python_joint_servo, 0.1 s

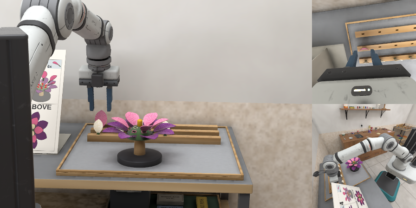R joints 30 50 56 2 64 -7, 695 -365 97, 15 -6 -99, -40 -92 -1, 40. Torso joints 411. Camera -757 -1 464, 91 -34 -23, -34 -94 1
arm.servo_j([0.530, 0.877, 0.985, 0.029, 1.120, -0.127])
arm.gripper.move(0.040)
torso.move(0.411)

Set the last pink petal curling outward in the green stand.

arm.servo_j([0.530, 0.889, 0.995, 0.029, 1.098, -0.127])
arm.gripper.move(0.046)
